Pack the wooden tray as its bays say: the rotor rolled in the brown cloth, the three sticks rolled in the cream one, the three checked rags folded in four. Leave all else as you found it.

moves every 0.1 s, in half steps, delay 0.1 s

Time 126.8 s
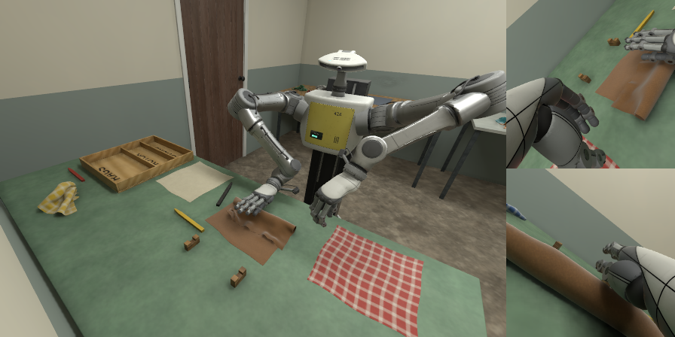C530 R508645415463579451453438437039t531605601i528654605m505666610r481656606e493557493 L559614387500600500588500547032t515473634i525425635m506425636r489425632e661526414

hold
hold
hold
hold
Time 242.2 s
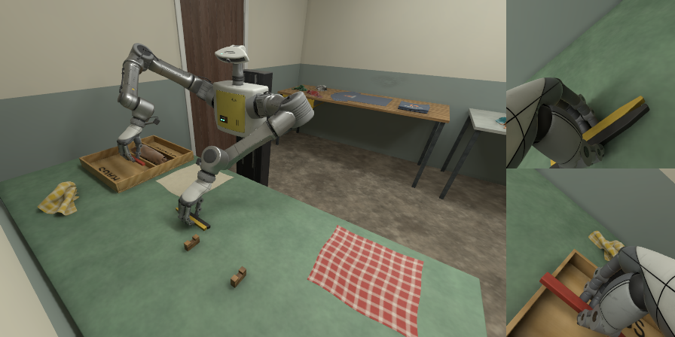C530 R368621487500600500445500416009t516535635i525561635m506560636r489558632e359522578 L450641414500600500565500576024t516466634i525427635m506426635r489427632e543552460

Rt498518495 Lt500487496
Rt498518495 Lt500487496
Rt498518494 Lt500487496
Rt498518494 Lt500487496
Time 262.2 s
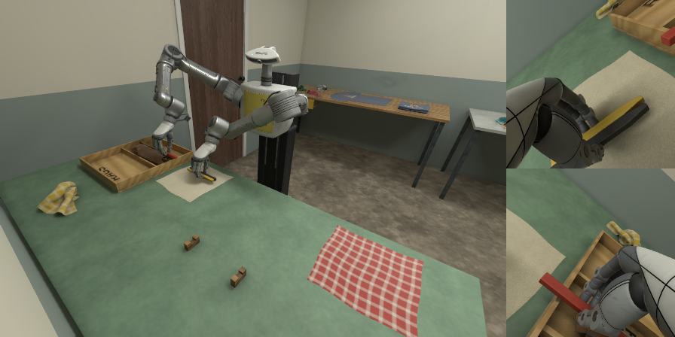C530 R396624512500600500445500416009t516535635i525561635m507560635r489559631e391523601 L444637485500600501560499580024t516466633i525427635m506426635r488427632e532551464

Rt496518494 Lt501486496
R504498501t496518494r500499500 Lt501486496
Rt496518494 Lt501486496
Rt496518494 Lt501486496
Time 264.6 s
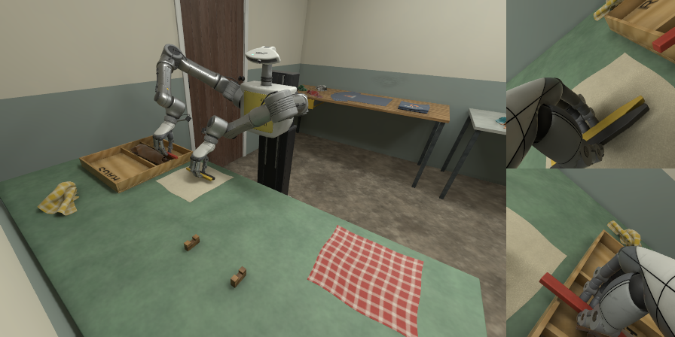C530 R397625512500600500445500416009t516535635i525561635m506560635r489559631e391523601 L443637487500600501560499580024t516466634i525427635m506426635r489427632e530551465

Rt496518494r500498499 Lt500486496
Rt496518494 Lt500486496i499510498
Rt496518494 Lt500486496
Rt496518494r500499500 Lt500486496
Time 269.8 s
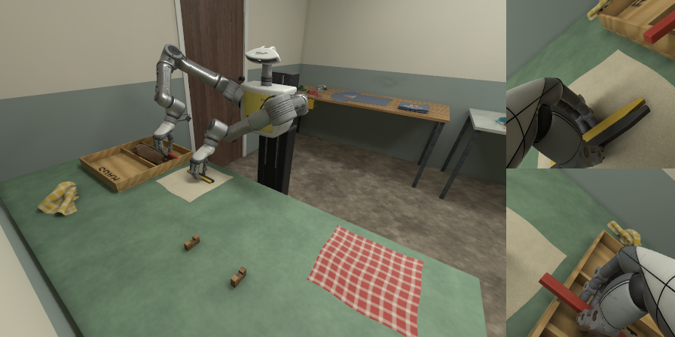C530 R397625512500600500445500416009t516535635i525561635m506560635r489559631e391523601 L442641487500600500563499578027t515469634i524426636m506426635r489427632e529554465

Rt496519494 Lt500501500i500498500m500498500r500498500
Rt496519494r500497499 Lt499505500i500496500m500495500r500495500
Rt496519494 Lt499507500m500496500
Rt496519494 Lm500499500
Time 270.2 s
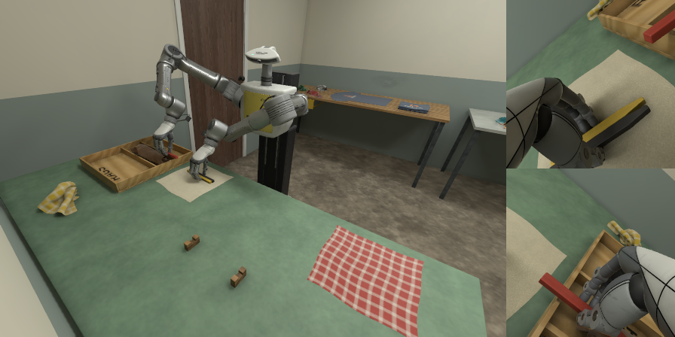C530 R397625512500600500445500416009t516535635i525561635m506560635r488559632e391523601 L442641487500600500563499578034t515472634i524423636m507422635r488423632e529554465

Rt496519494 Lr500499499
Rt496519494
Rt496519494
Rt496519494
Rt496519494
Rt496519494
Rt496519494 L502490501
R503498500t496519494 L502478501
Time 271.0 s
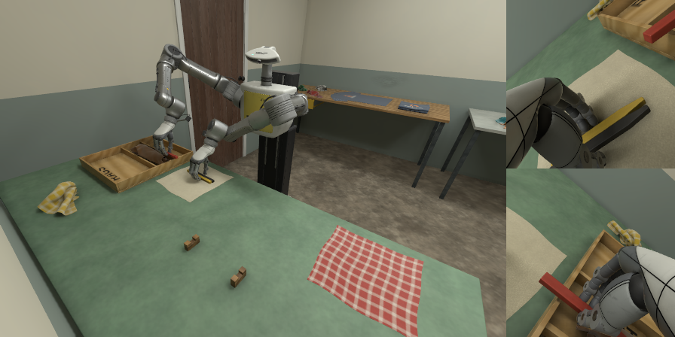C530 R397625512500600500445500416009t516535635i525561635m506560635r488559632e391523601 L442641487500600500563499578038t514476634i524422636m507423635r488421631e529554465

R506498499t496519494 L504470501
R506498499t496519494 L504470501
R507498498t496519494 L504474501e506480502
R508498496t496519494 L504476498500502500500i500501500r500501500e505480504
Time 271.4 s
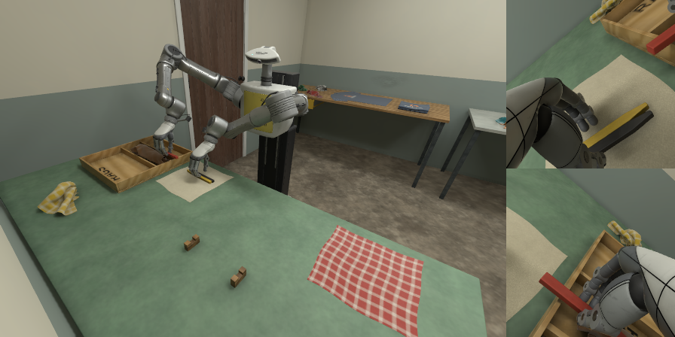C530 R397625512500600500445500416009t516535635i525561635m506560635r488559632e391523601 L442636487500600500563500578038t514476634i524422636m507423635r488421631e531551465

R515498494t496519494 L512480494500504500500
R523498490t496519494 L521482489500504500500
R535498484t496519494 L532484484500506500500
R543498480t496519494 L541484479500506500500
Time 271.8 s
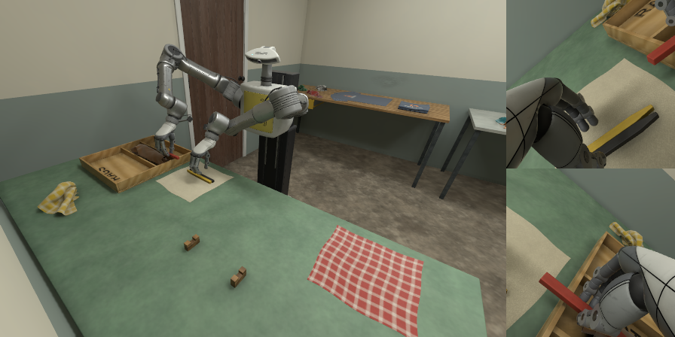C530 R400625510500600500445500416009t516535635i525561635m506560635r488559632e392522598 L444632486500600500565500576038t514476634i524423636m507423635r488422631e534547465

R551498476t496519494 L550484475500508500500t500499500
R556500473t496519494 L555486472500508500500e567490489
R560500471t496519494 L560488471500506500500e573488491
R560500471t496519494e530498445 L562490469500506500500i500501500e573492493
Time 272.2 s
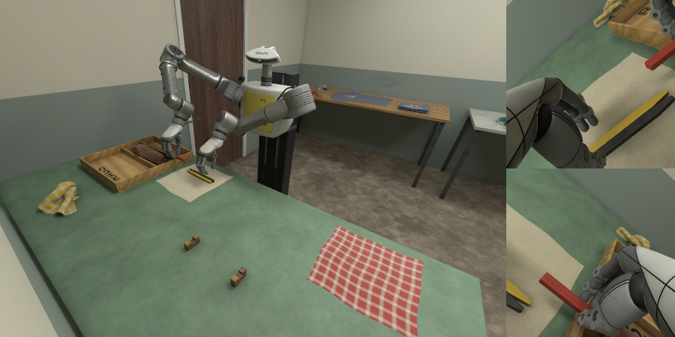C530 R410625505500600500445500416009t516535635i525561635m506560635r488559632e395522590 L454629480500600500569500573037t514476634i524423636m507423635r488422631e547545462

R560500471t496519494e532496446 L558492471500506500500m500501500
R558502471t496519494 L556492473501506498500
R552504472t496519494 L553496478501506498500
R548504474t496519494 L547498481500506500500
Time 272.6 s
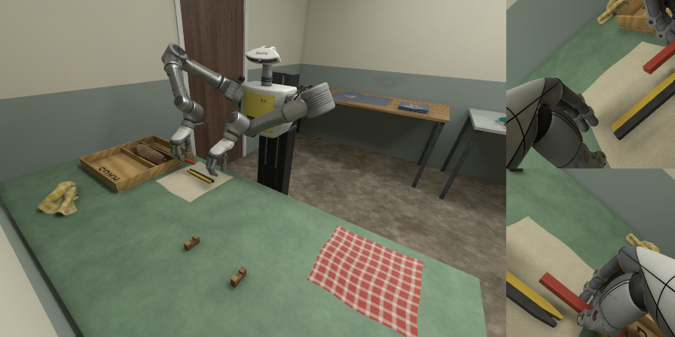C530 R422626499500600500445500416009t516535635i525561635m506560635r488558632e402521579 L467627474500600500572500569036t514475634i524424636m506423635r488422631e563543461

R544508476t496519494 L543498483500506500500r500501500
R544510476t496519494 L541498486500506500500
R542514475t496519494 L538498487500506500500
R541518476t496519494 L540498488500506500500
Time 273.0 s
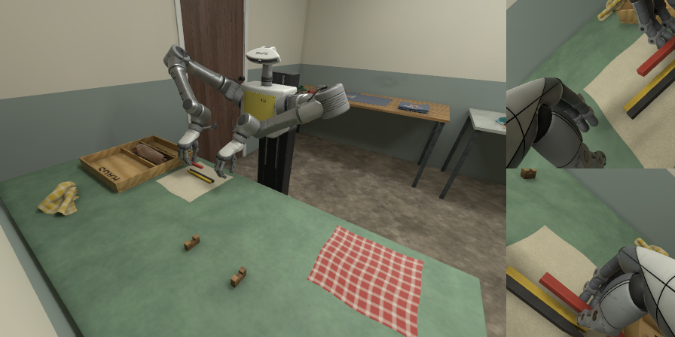C530 R432628493500600501445500416009t516535635i525561635m506560635r488558632e407523570 L476627470500600500575500566036t514475634i524424636m506423635r488423631e576544462

R542520475498498499500t496519494 L539498489500506500500t500499500
R541522476t496519494e531520456 L537498491500506500500e541494512
R529516482t496519494e526514467 L528498494501506498500
R514506495t496519494e511510483 L514498498
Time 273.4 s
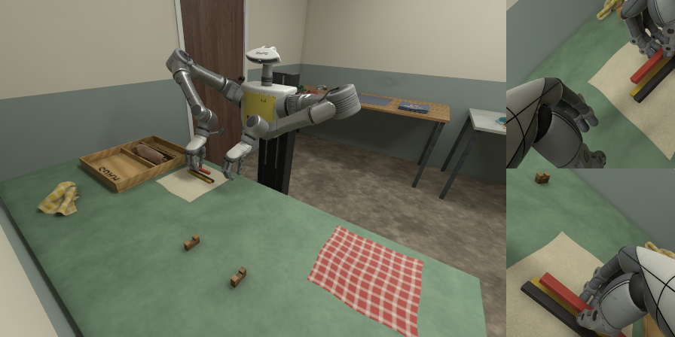C530 R441632487500600500446500416009t516535635i525561635m506560635r488558632e413526561 L484627467500600500578500563035t514475634i524424636m506423635r488423631e586544464

Rt496519494
R498498503t496519494
R499498502t496519494
Rt496519494 L500498503
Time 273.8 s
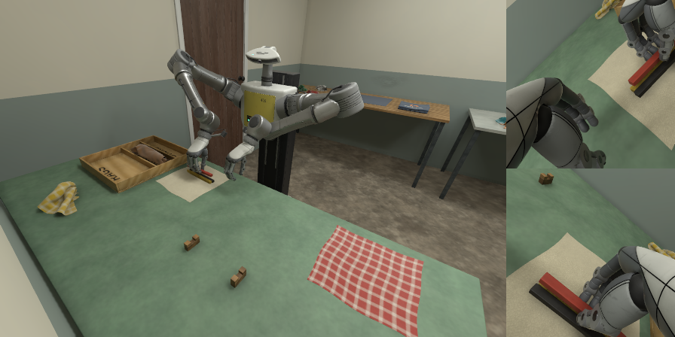C530 R443633486500600500446500416009t516535635i525561635m506560635r488558632e415527560 L486627467500600501579499561035t514475634i524424636m506423635r488423631e588543465

Rt496519494
Rt496519494 L499498504
Rt496519494
Rt496519494
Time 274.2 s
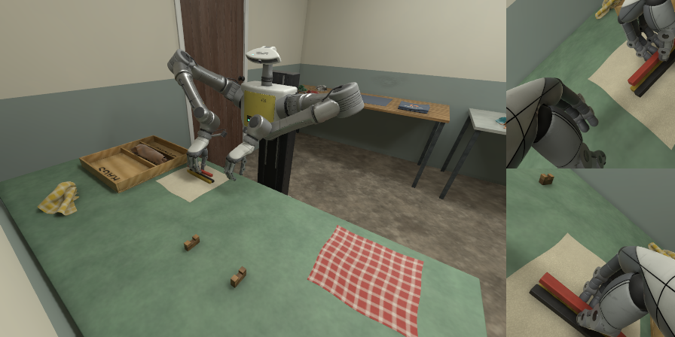C530 R443633485500600500446500416009t516535635i525561635m506560635r488558632e415527560 L486627467500600501579499561035t514475634i524424636m506423635r488423631e588543465

Rt496519494
Rt496519494
R500500503t496519494
R500506503t496519494
R502512501t496519494
R502512501t496519494
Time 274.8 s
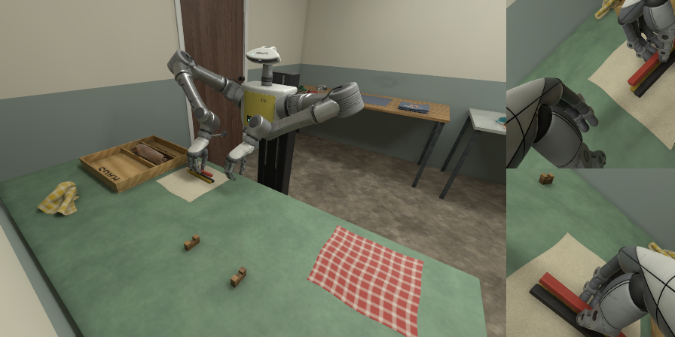C530 R443634485500600500446500416009t516535635i525561635m506560635r488558632e415527559 L486627467500600501579499561035t514475634i524424636m506423635r488423631e588543465

R502510501t496519494
R500508503t496519494
R500506503t496519494
R500504503t496519494
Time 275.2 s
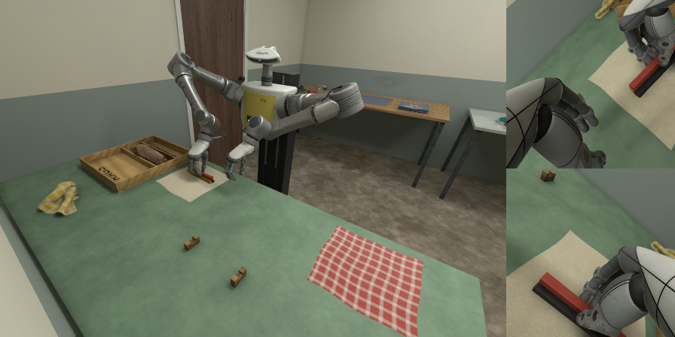C530 R443637485500600500446500416009t516535635i525561635m506560635r488558632e415529558 L486627467500600501579499561035t514475634i524424636m506423635r488423631e588543465

R500504503t496519494
Rt496519494
Rt496519494
Rt496519494
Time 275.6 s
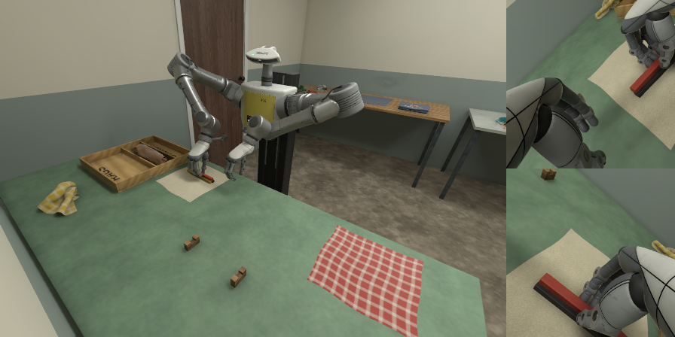C530 R443638485500600500446500416009t516535635i525561635m506560635r488558631e415530557 L486627467500600501579499561035t514475634i524424636m506423635r488423631e588543465

Rt496519494
Rt496519494
Rt496519494
R498498503t496519494
Rt496519494
R498498503t496519494
Rt496519494
Rt496519494
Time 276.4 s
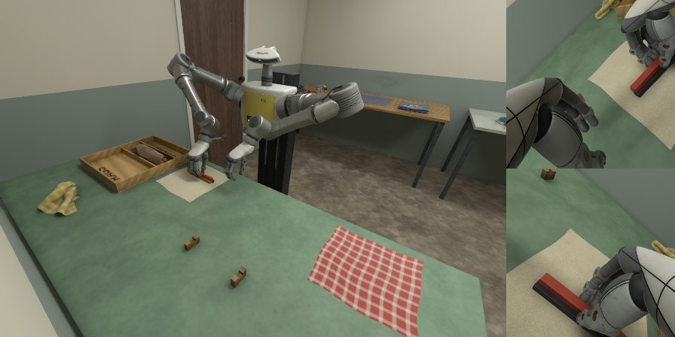C530 R443638485500600500446500416009t516535635i525561635m506560635r488558631e415530558 L486627467500600501579499561035t514475634i524424636m506423635r488423631e588543465

Rt496518495
Rt498509498i499496499m500497499r500499499
Rt500500499i500501500m500501500r500501500
Rt500500499
Rt500500499i500501500r500501500
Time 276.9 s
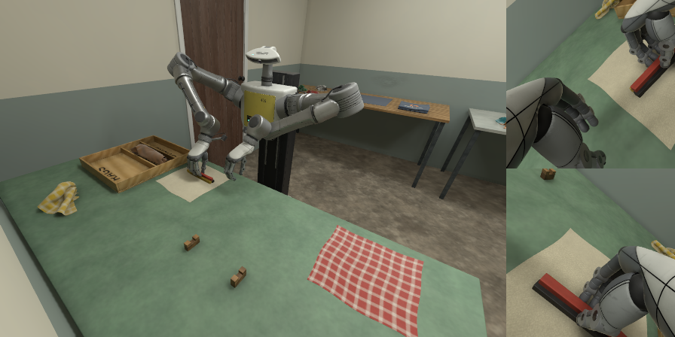C530 R443638485500600500446500416011t516534636i525561635m507560636r488559631e415530558 L486627467500600501579499561035t514475634i524424636m506423635r488423631e588543465

Rt500499500i500501500m500501500r500501500
Ri500502500m500502500r500502500
Rt499496500i500505500m500506500r500506500
Ri500506500m500507500r500509500
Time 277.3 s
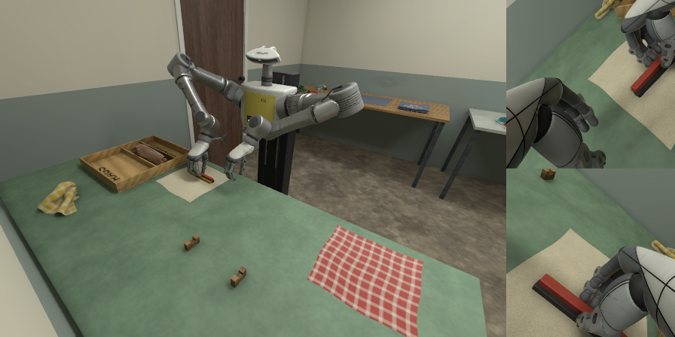C530 R443638485500600500446500416014t515532635i525563635m507562636r488560631e415530558 L486627467500600501579499561035t514475634i524424636m506423635r488423631e588543465

Rt500499499r500508500
Rt500501499
Rt500502500
Rt500501500
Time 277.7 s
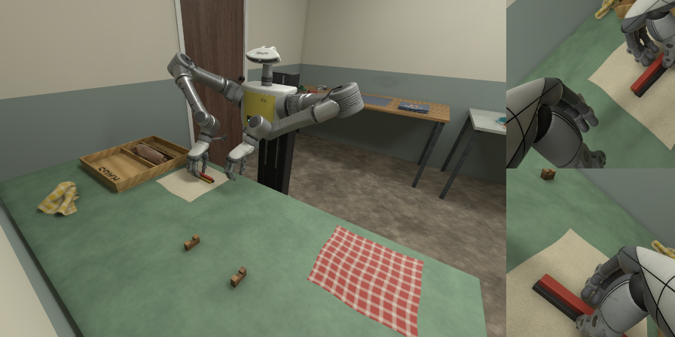C530 R443638485500600500446500416022t515531634i525569635m507569636r488570631e415530558 L486627467500600501579499561035t514475634i524424636m506423635r488423631e588543465

hold
hold
R499486504t500499500i499501500m500502500r500501500 L498498503
R499474504i499502500 L495498506
R499468504t500498500i500502500m500502500r500502500 L494498511
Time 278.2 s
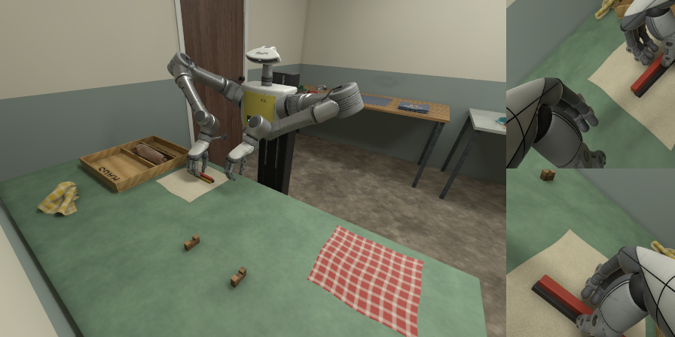C530 R443636485500600500446500416023t515531634i525570635m507570636r488571631e415529558 L486627467500600501579499561035t514475634i524424636m506423635r488423631e588543465

R499472504t500499500 L493498512
R497480508t500498500i500502500m500502500r500502500 L490498513500498500500
R493486512500498500500t500499500 L488500516500496500500
R488488526t500498500i500502500m500502500r500502500 L486500522500494500500
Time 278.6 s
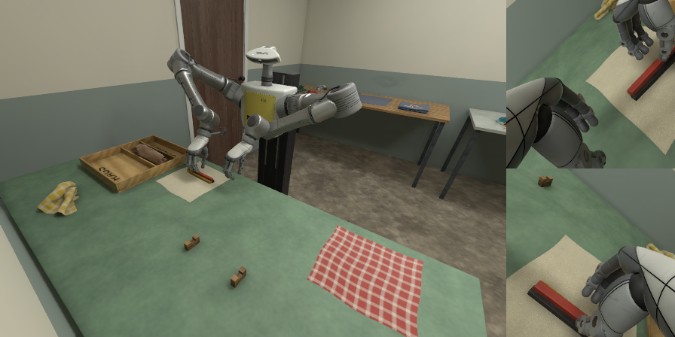C530 R442631486500600500446500416027t515529634i525572635m507572636r488573631e414526561 L484627469500600501578499562035t514475634i524424636m506423635r488423631e586544464

R482490539503496500500 L482500527498492499500
R480490553503496500500t500498500i500502500m500502500r500502500 L478502531498492499500
R478492559501494498500i500501500m500501500r500501500 L476504534501492498500
R479494560t500498500i500502500m500502500r500502500 L476506534501490498500
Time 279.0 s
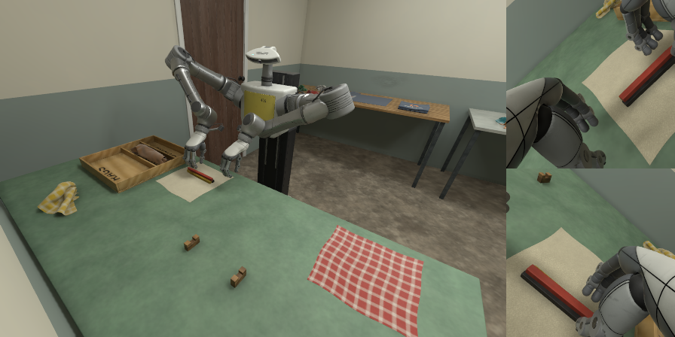C530 R438629495500600501448501414031t515527634i525574635m507574636r488575631e410523567 L480628474501600501575499567035t514475634i524424636m506423635r488423631e579544462

R481496561501496498500i500501500r500501500e478486541 L475508536500492500500
R486502557t500498500i500502500r500502500e486490532 L475512536500494500500
R491510554502498501500i500501500m500501500e483500525 L475516536
R495522549 L473522535
